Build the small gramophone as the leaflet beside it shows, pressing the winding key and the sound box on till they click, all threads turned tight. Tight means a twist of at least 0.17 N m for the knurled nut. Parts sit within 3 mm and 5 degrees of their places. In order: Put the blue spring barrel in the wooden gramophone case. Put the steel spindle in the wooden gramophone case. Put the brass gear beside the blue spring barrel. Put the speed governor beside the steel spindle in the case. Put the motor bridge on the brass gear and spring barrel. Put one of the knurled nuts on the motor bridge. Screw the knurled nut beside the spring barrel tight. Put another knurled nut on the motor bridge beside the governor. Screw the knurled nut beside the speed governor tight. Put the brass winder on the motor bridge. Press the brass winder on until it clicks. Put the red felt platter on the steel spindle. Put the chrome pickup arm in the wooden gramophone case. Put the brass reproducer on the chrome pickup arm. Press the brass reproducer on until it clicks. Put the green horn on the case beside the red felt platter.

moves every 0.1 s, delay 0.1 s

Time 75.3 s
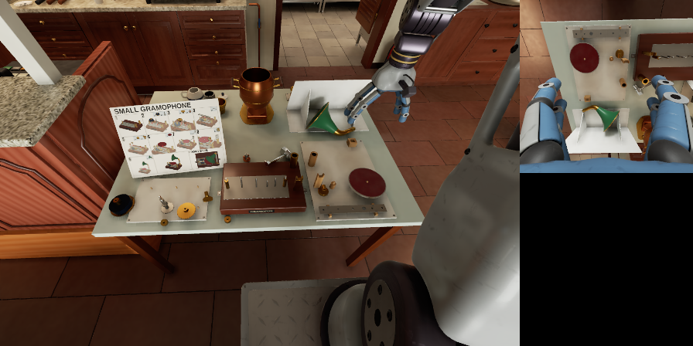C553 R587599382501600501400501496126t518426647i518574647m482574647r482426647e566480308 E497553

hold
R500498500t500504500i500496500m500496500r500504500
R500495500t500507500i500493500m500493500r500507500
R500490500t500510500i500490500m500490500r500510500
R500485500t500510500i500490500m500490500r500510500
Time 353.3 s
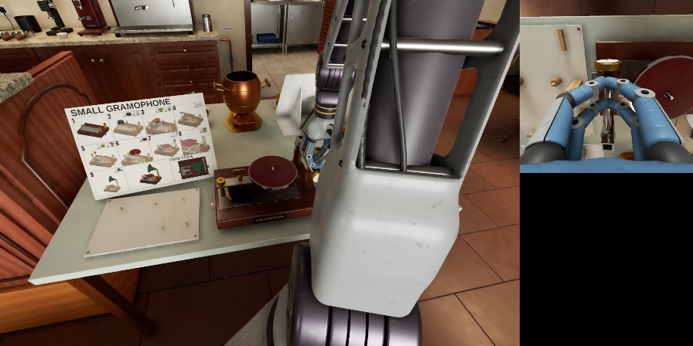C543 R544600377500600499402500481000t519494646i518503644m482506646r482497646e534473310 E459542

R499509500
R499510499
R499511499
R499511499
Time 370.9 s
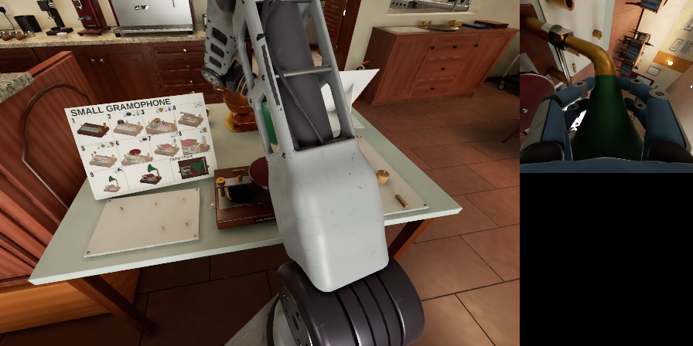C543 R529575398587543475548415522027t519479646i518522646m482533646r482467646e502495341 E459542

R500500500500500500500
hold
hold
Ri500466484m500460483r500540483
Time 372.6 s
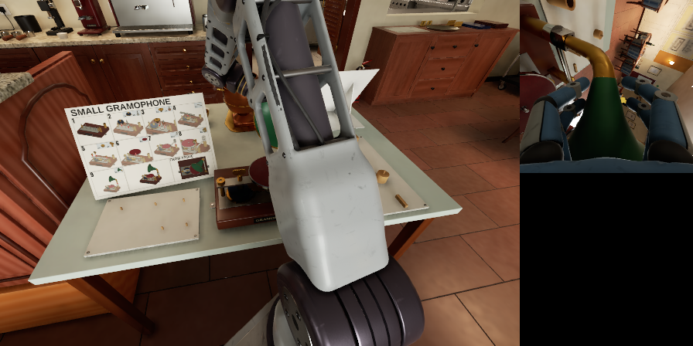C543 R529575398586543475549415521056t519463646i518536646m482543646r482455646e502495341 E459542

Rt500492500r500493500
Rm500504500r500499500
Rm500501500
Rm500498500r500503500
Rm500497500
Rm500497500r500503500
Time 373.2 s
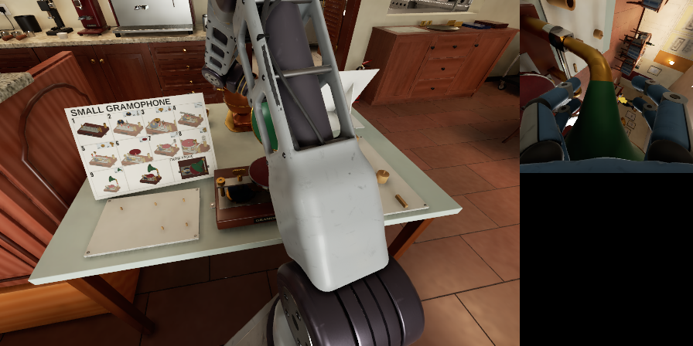C543 R529575398586543475549415521073t519456646i518545646m482547647r482452646e502495341 E459542

Rm500497500r500503500
Rr500503500
Rm500498500
R496498502
R491495503t500499500i500501500m500500501
R482492507t500495500i500505500m500504500r500497500
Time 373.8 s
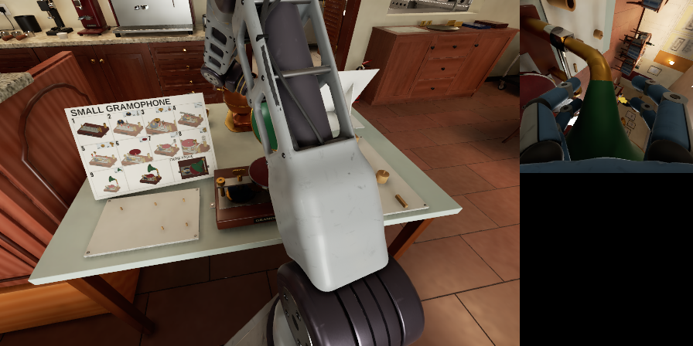C543 R528574399586544475549415521073t519455646i518545646m482545647r482454646e502495341 E459542

R475488512t500492500i500508500m500507500r500493500
R474489524t500491500i500509500m500509499r500490500
R478492536r500493500
R484496540m500504500
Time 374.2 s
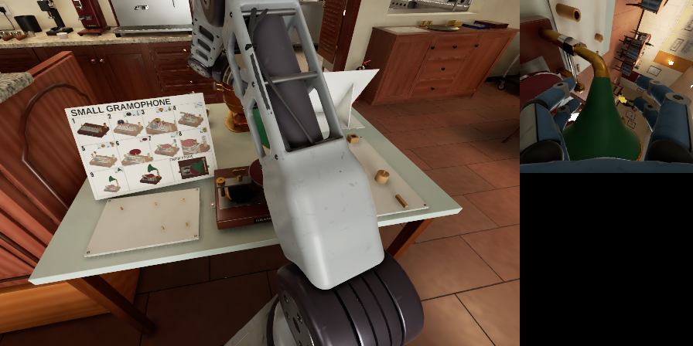C543 R516569409586544474549415521091t519446646i518553646m482554646r482445647e496502347 E459542

R487497538
R491498529
R494499518
R498499508
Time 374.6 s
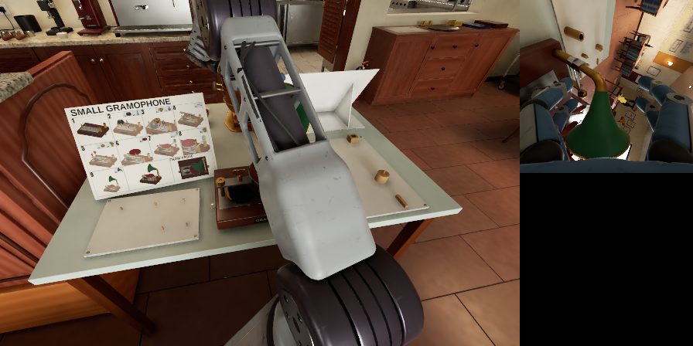C543 R512568422586544474549416521093t519445646i518554646m482555647r482445646e493513355 E459542

R500500503
hold
hold
hold
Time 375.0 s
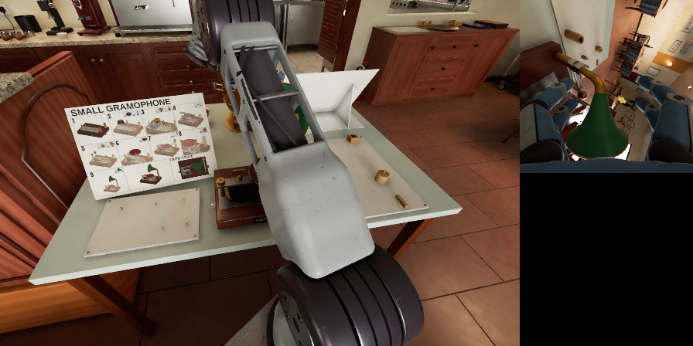C543 R512568422586543474549415521093t519445646i518554646m482555647r482445646e493514355 E459542

hold
hold
hold
hold
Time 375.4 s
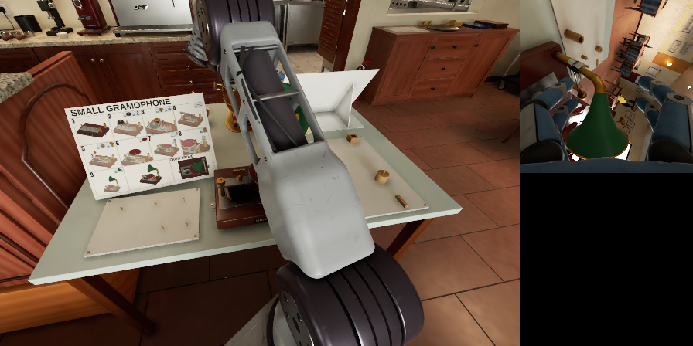C543 R512568422586543475549415521093t519445646i518554646m482555647r482445646e493514355 E459542

hold
hold
hold
hold
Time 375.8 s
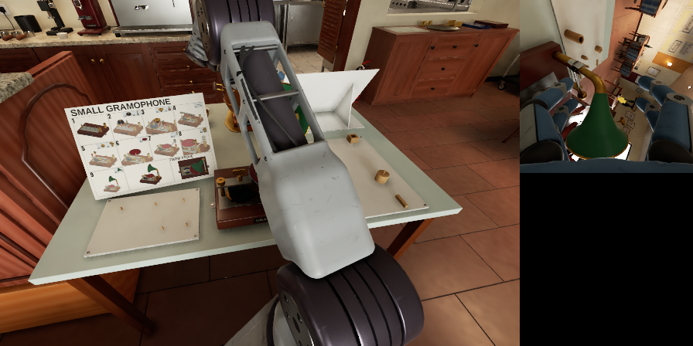C543 R512568422586543475549415521093t519445646i518554646m482555647r482445646e493514355 E459542

done
